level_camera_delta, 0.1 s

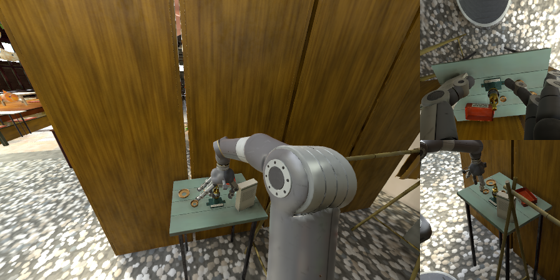R 60 565 548, 0 100 0, -100 0 2, 64, tips 0 -46 175, 30 120 161, 0 42 178, -30 120 161. Base. Camera 776, 0 41 91, 100 0 0

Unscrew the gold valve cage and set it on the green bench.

R500502503500500500500t500500500i500505495m500500500r500505495 B533500500
